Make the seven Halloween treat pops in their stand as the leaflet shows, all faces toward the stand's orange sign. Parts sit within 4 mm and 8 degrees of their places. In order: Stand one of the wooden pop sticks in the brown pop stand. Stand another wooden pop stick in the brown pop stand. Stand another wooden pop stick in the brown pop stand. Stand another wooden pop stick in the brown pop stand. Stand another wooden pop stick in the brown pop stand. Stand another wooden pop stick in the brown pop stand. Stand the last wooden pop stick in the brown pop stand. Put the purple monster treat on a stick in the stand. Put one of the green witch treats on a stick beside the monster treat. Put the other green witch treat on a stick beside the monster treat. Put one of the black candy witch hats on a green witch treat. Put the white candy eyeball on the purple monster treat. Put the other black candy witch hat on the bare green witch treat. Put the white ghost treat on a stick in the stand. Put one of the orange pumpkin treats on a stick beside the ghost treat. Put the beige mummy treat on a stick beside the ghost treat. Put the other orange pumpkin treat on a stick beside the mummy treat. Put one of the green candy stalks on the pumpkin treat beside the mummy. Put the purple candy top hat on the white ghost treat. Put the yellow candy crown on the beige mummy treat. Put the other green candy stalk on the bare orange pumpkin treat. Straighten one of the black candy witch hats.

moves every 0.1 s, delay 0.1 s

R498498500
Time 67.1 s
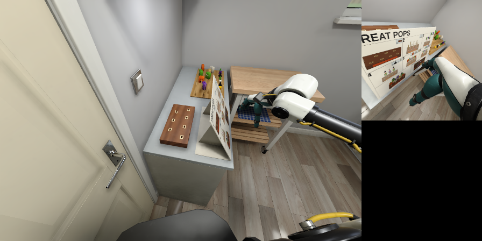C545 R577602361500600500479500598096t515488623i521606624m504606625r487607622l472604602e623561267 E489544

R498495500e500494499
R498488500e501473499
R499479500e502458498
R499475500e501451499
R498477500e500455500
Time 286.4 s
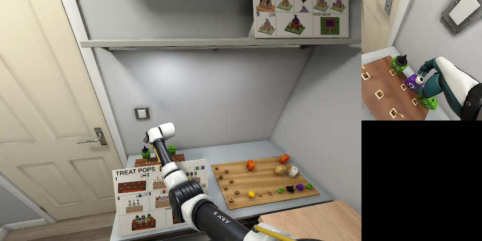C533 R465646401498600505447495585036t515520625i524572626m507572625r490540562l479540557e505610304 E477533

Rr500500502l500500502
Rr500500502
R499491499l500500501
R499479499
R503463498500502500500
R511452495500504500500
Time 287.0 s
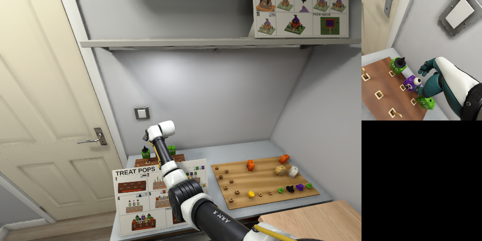C533 R465642401498600505447495585036t515521625i524572626m507572625r490540566l479539559e505609305 E477533

R526455492500509500500
R545473487500516500500
R560493484499522500500
R566506483499524500500
R566511483499524500500
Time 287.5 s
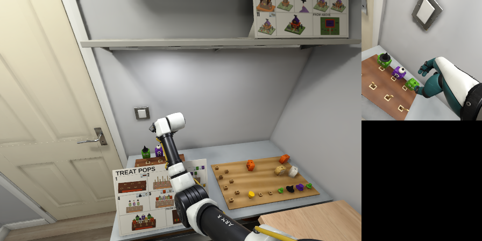C533 R484628396498600505469494595036t515521625i524572626m507572625r490540566l479539559e510614303 E477533

R566513482499524500500
R566513482499524500500
R566513482499524500500
R565513483499524500500
R566513483499524500500
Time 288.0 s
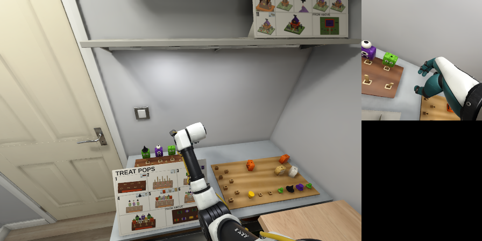C533 R517635389499600505509495599036t515521625i524572626m507572625r490540566l479539559e529627296 E477533

R566513483499524500500
R565513482499523500500
R565513482499523500500
R564512483499524500500
R565512483500524500500
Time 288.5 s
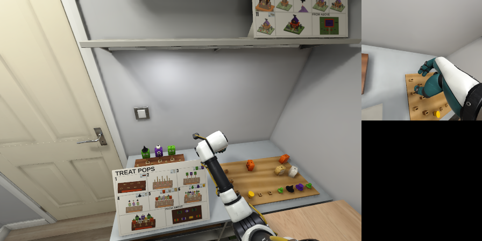C533 R552643381500600503551497586036t515521625i524572626m507572625r490540566l479539559e561629288 E477533

R565512483499524500500
R565512483499524500500
R565512483499524500500
R565512483500524500500
R565512483500524500500
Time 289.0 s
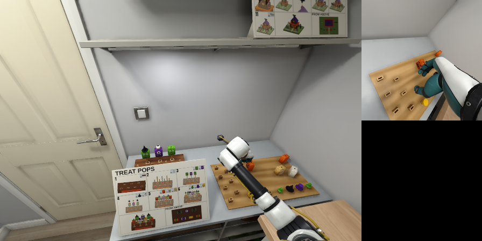C533 R582649374500600502579498562036t515521625i524572626m507572625r490540566l479539559e585620282 E477533

R564512484499523500500
R564512483499524500500
R564511484499524500500
R565511483500524500500
R565512483500524500500
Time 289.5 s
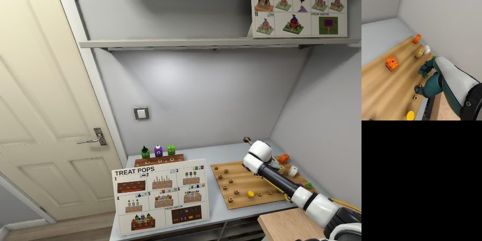C533 R614656366500600501597499525036t515521625i524572626m507572625r490540566l479539559e605601279 E477533

R565512483500523500500
R562511484499523500500
R557509485499521500500
R547509487499518500500
R537507489500514500500
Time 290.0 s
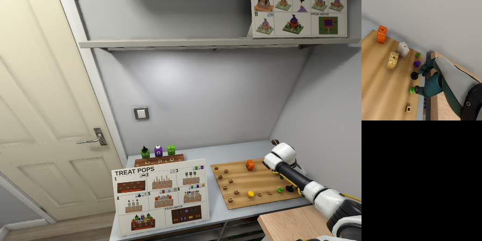C533 R645662359500600500599500487036t515521625i524572626m507572625r490540566l479539559e606596282 E477533

R522504492500509499500
R508501496
R500499498
hold
R498498498500500500500
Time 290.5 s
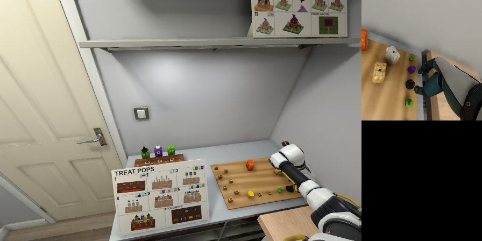C533 R653665357500600500597500477036t515521625i524572626m507572625r490540566l479539559e602600286 E477533

R498498499
hold
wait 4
R497497499
hold
hold
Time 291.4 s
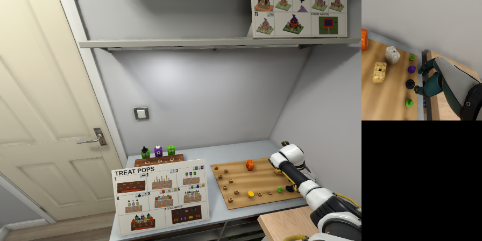C533 R653665357500600500597500477036t515521625i524572626m507572625r490540566l479539559e602600286 E477533

hold
R499508498t500504499i500496499m499498499
R498518498t500507499i499495499m499497499r500500498l500500498
R497526498t500503500i500497500m500499500r499500500l501500500
R498524499t500504499i500498500m500499500r500501498l500500499
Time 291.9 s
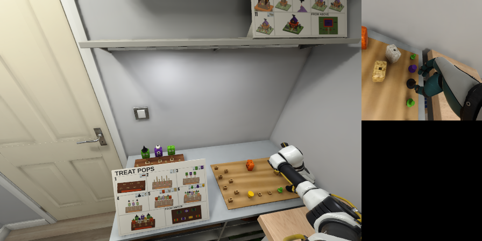C533 R653668357500600500597500476030t515525624i524568625m506570625r490540566l479539559e599602287 E477533

R498522498t500498500i500502500r500500501l500500501
R498517498m500499500
R498509498
hold
hold
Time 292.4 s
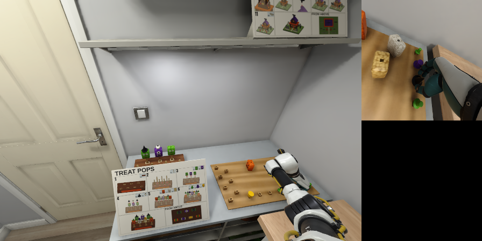C533 R653679357500600500597500477029t515525624i524569625m506569625r490540566l479539559e591608292 E477533

hold
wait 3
Rt500504500i500496500m500496500
hold
Ri500495500m500496500
Rt500503500i500495500m500496500
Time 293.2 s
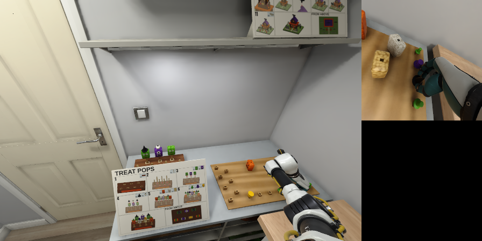C533 R653679357500600500597500477023t515528624i524566625m506565625r490540566l479539559e591608292 E477533

Rt500503500i500495500m500496500
Rt500503500i500495500m500496500
Rt500503500i500495500m500496500
Rt500503500i500495500m500496500
Rt499503500i500495500m500496500
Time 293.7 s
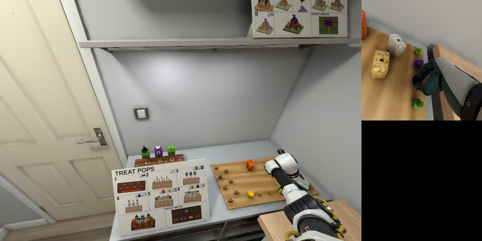C533 R653679357500600500597500477012t516532624i524558626m506559625r490540566l479539559e591608292 E477533

Rt500499500i500500499m500496500
Rt500499500i500500499m500496500
Rt500504499i500497499m500500499
Rt500507499i499496500m500500499r500501498l500500498
Rr500500497
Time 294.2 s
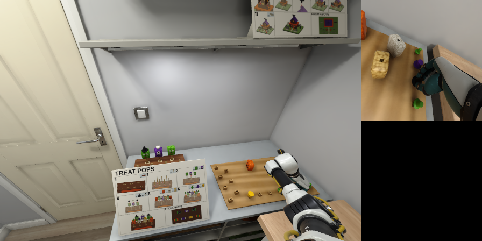C533 R653679357500600500597500477010t515532624i524556625m506557625r490540566l479539559e591608292 E477533

Rt501505499m500499500r500500497l501500497
Rt501504499m500498499r500500497l501501498
Rr500501498
Rl500501499
R498498499
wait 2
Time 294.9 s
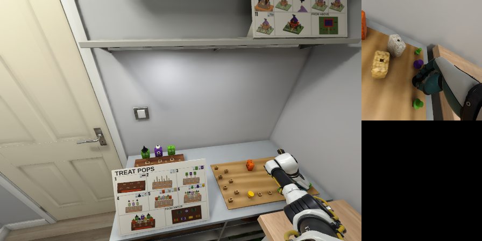C533 R653679357500600500597500477009t515532624i523556626m506557625r490541561l479540555e591608292 E477533

R499484498
R497471499500499500500
R485464503500495500500
R470466506500491500500t501505499i500496499m500499500r500500499l500500499
R454472511500486500500
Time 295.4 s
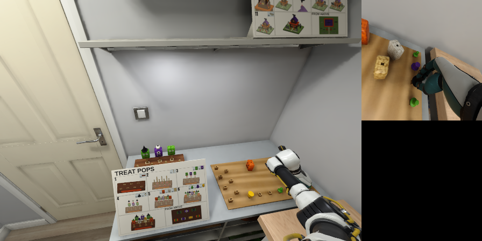C533 R651671357500600500598500479009t515533624i523556626m506557625r490541561l479540555e598604287 E477533

R442478515500481500500
R434482518499478501500
R432483519499477501500
R432484520500477501500
R432484519500478500500
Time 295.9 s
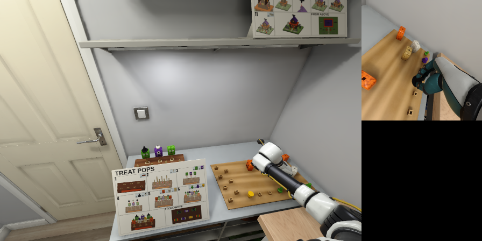C533 R624661365500600500599500510008t515533624i524556626m506557625r490541560l478540555e603601281 E477533

R433484519500478500500
R433484519500478501500
R433485520500477501500
R433485520500477500500
R432485519500478500500
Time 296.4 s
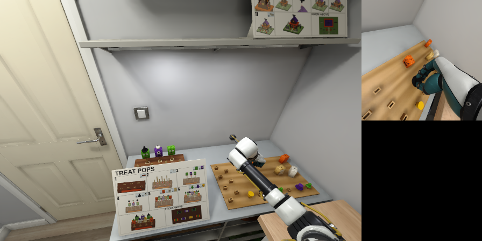C533 R591654374500600500589500546008t515533624i524556626m506557625r490541560l478540555e588616284 E477533

R432484519501478500500
R433484519501478500500
R434484519500478500500
R433484518500477500500
R434485518500477500500
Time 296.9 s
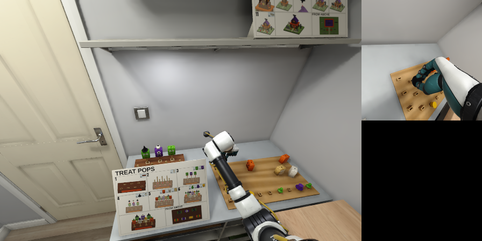C533 R559646383500600500565500576008t515533624i524556626m506557625r490541560l478540555e561627291 E477533

R434485518500478500500
R433484518500478500500
R433484518501478501500
R433484518501477501500
R434484518501477501500
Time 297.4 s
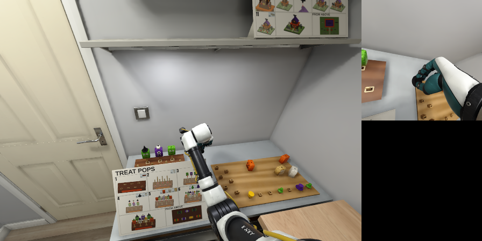C533 R526640392501600500532500595008t515533624i524556626m506557625r490541560l478540555e534625298 E477533

R435483518501478500500
R437484517500479500500
R442485515500481500500
R452488512500484501500
R463490509501487501500
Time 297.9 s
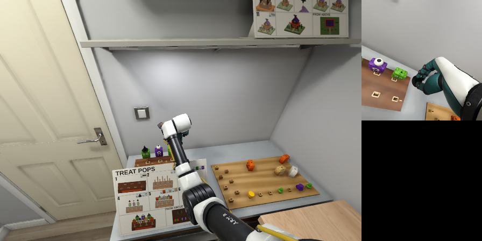C533 R495633401501600499496501600008t515533624i524556626m506557625r490541560l478540555e514614305 E477533

R478493505
R491496501501497500500
hold
hold
hold
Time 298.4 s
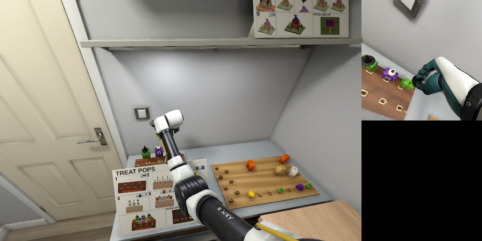C533 R485631404501600500483500599008t515533624i524556626m506557625r490541560l478540555e509609308 E477533

hold
Rt502504499i499496498r500501499
hold
hold
hold
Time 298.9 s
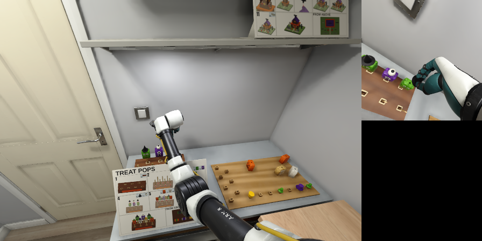C533 R485631404500600500483500599008t515533625i524556625m506557625r490542560l478540554e509609308 E477533

Rt501504499
Rr500500501
R500499498
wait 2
R500497499
hold
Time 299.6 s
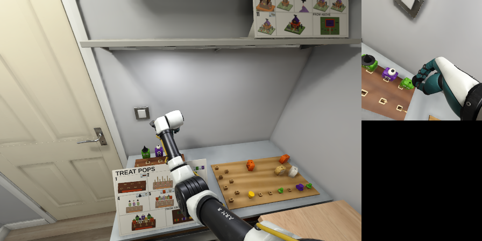C533 R485631404500600500483500599008t515533625i524555625m506557625r490542560l478540554e510609308 E477533

R500498499
R499507499501500500500
R498518500503500498500
R497524500
R497522499502500498500
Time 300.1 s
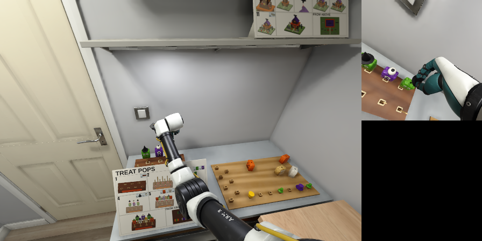C533 R485635404502600502483498599008t515533625i524555625m506557625r490542560l478540554e510611307 E477533

R499514499
R499506499501500500500
R500499499
hold
hold
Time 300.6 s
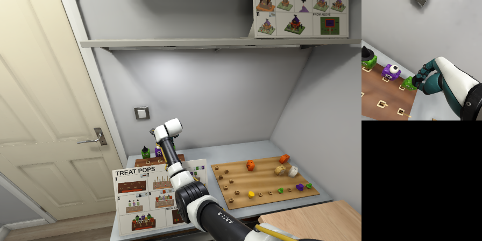C533 R485641405502600504483497599008t515533625i524555625m506557625r490542560l478540554e510612305 E477533

R500499498
R499501498
R499503499
R499504499
R500504498
R501504497
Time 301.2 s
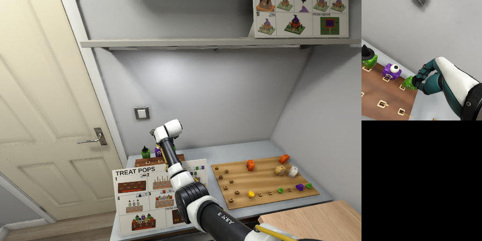C533 R485643405502600504483497599008t515533625i524555625m506557625r490542560l478540554e510613304 E477533

R501503496
R501503497
R500503497
hold
hold
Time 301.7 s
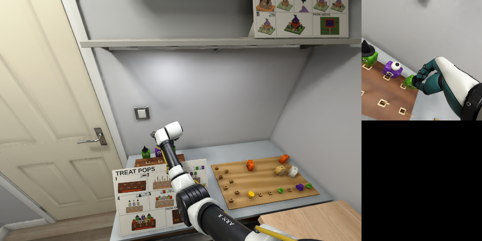C533 R485645404502600504483497599008t515533625i524555625m506557625r490542560l478540554e511614303 E477533

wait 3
Rt501503499i499498499m500500501
Rt500501500i500499500m500500501
Rt500498500i500501500m500502500
Rt500496500i500503500m500504499
Rt500493500i501510500m500508499l500500501
Rt500483500i500520500m500519500r500500502l500499502
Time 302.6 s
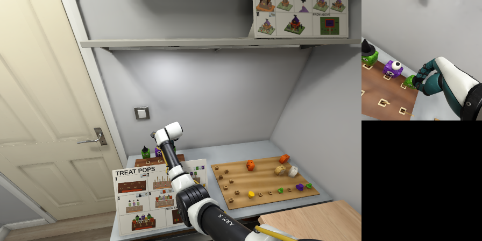C533 R485645404502600504483497599014t515530624i524558625m506560625r490542560l478540554e511614303 E477533

Rt500478500i500525500m500521501l501498503
Rt500484500i499519500m500519501l501499503
Rm500510500r499500502l500500502
hold
Rr500500502l500500501
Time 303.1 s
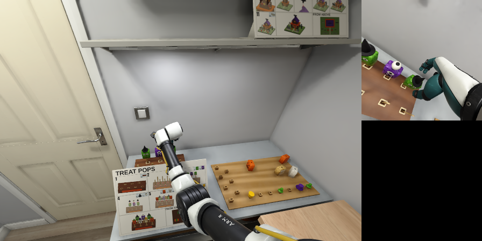C533 R485645404502600504483497599062t515508625i524585626m507585626r490542563l479539558e511614303 E477533

hold
R500495499r500499501
R500485499r500499501l500500501
R500475499
R499471499r500499501
R499474498
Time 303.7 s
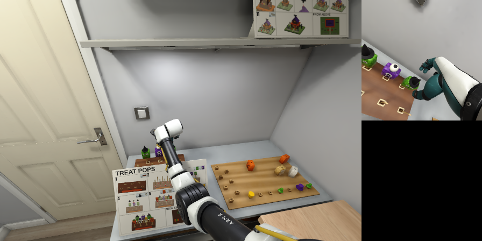C533 R485640404502600504483497599063t515508625i524585626m507585625r490541566l478539560e510613304 E477533

R499484498
hold
hold
hold
B499496499
B497487497
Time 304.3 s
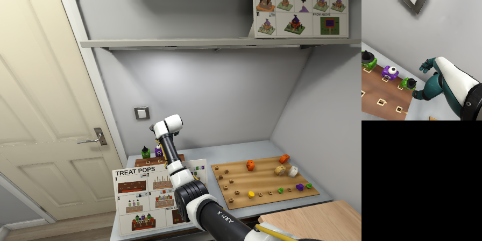C533 R485635404502600504483497599063t515508625i524585626m507585625r490540566l478539560e509612305 E477533

B495476494
B494467492
B492462490
B492460490
B493464491
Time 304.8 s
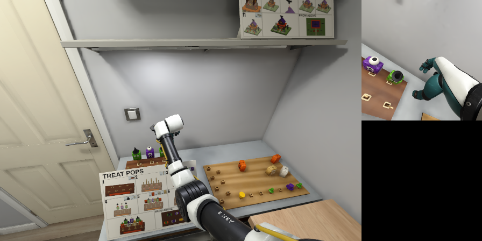C533 R486635404503600504483497599063t515508625i524585626m507585625r490540566l478539560e511612305 E477533

B494472493
B496482496
hold
hold
hold
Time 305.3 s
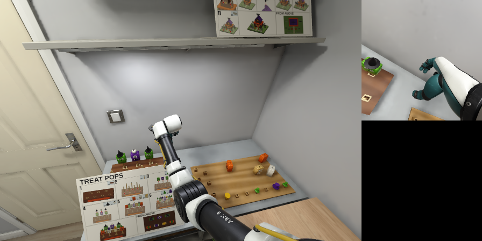C533 R483635403502600504483497599063t515508625i524585626m507585625r490540566l478539560e506612305 E477533

hold
hold
hold
hold
hold
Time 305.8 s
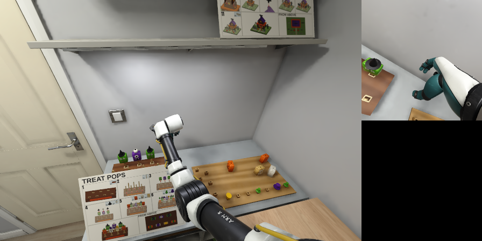C533 R486635404502600504483497599063t515508625i524585626m507585625r490540566l478539560e510612305 E477533

hold
hold
hold
R513501497500502500500
R528503495500504500500
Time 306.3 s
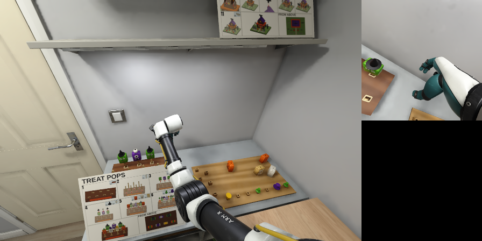C533 R485635404502600504483497599063t515508625i524585626m507585625r490540566l478539560e510612305 E477533

R544507492500506500500
R554508491500508501500
R562510490500509501500
R565510489499509500500
R567511489499510500500
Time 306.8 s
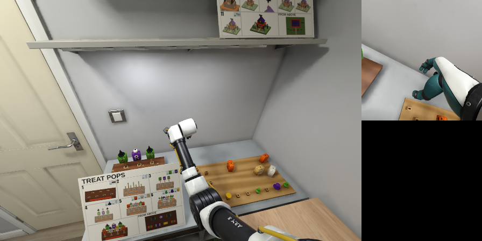C533 R507639401502600504494496600063t515508625i524585626m507585625r490540566l478539560e524620303 E477533

R567511489499510500500
R567511489500510500500
R567510489500509500500
R567510489500509500500
R567510489499510500500
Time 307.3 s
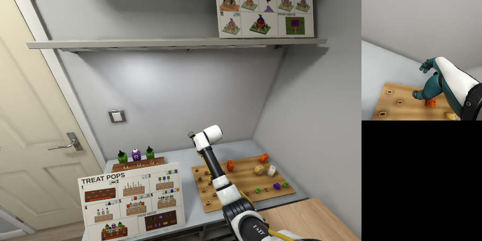C533 R540645397502600503510497599063t515508625i524585626m507585625r490540566l478539560e552625297 E477533

R567510490499510501500
R567511490500510501500
R568511489500510500500
R567511489500510500500
R567510489500510500500
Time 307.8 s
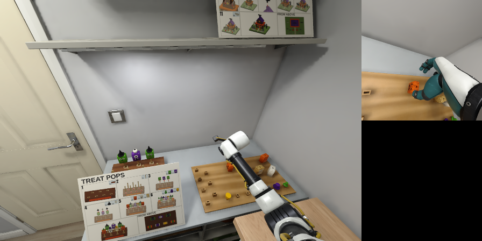C533 R573651392501600501527498596063t515508625i524585626m507585625r490540566l478539560e582618290 E477533

R567510490500510500500
R567510490500510500500
R566510490500509501500
R567511489500510500500
R566510490500510500500
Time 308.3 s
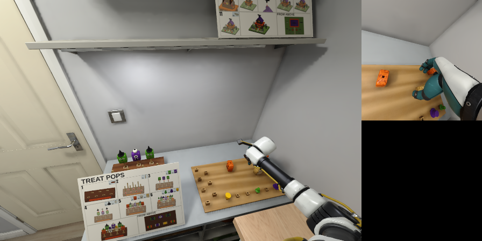C533 R609658388500600501544499590063t515508625i524585626m507585625r490540566l478539560e603600284 E477533

R562510490499509500500
R555508491500508500500
R544507492500507500500
R532504494500505499500
R516501496
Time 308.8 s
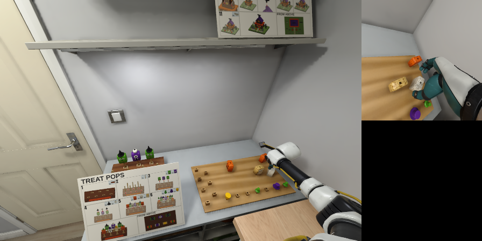C533 R637663384499600500556500583063t515508625i524585626m507585625r490540566l478539560e602598286 E477533

R505499498500501499500
R499498499
hold
hold
hold
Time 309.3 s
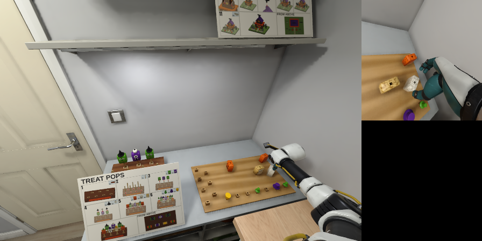C533 R640663384500600500557500582063t515508625i524585626m507585625r490540566l478539560e602598287 E477533

hold
hold
hold
R498497498
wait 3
R498508498
R499518498500501500500
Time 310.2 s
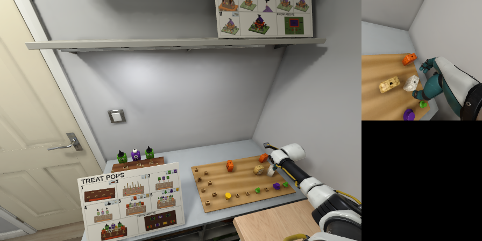C533 R640663384500600500557500582063t515508625i524585626m507585625r490540566l478539560e602598287 E477533

R499525498
R498524499
R497521498
R497517498
R498508498
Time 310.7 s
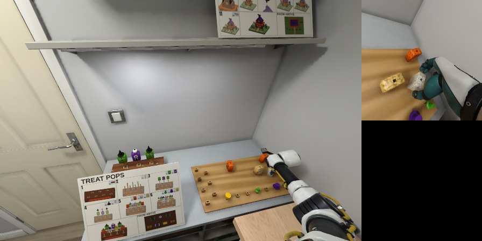C533 R640675383500600500558500582063t515508625i524585626m507585625r490540566l478539560e594605291 E477533

R499502498
hold
hold
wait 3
Rt500504500i500496500m500495500
hold
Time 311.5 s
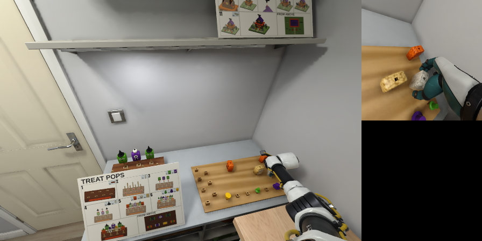C533 R640677383500600500558500582063t515508625i524585626m507585625r490540566l478539560e592606293 E477533

Ri500496500m500495500
Rt500504500i500495500m500495500
Rt500504500i500495500m500495500
Rt500504500i500495500m500495500
Rt500504500i500494500m500495500
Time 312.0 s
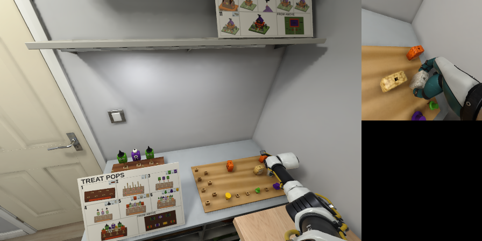C533 R640677383500600500558500582048t515514625i524578626m506577626r490540566l478539560e592606293 E477533

Rt500504500i500494500m500499500
Rt500500499i500499500m500499500
Rt500505499i499498499m500497499r500500499l501500499
Rt501510499i499496499m500495499r500500497l501500497
Rt501513499i499495499m500494498
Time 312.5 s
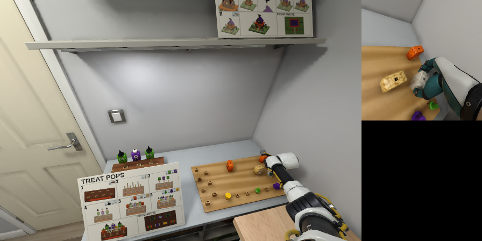C533 R640677383500600500558500581045t515515624i524574625m507574625r490540566l479539559e592606293 E477533

Ri500495499r500500497l501500497
Rt500512498i500493499m499493498r500500497l501500497
Rr500500497
Rr500500497l500500498
Rr500501497l500500498
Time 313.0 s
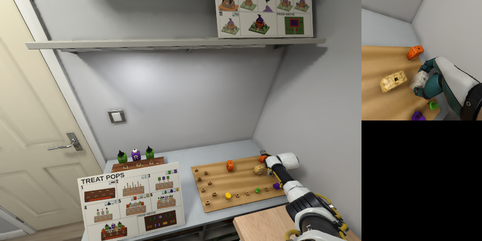C533 R640677383500600500558500581042t515517624i524573625m506573625r490540561l479539555e592606293 E477533

R498495499
R499484499r500501498l500501498
R498471498
R492457499500501500500
R481451499500503500500m500494499r499501499l500501499
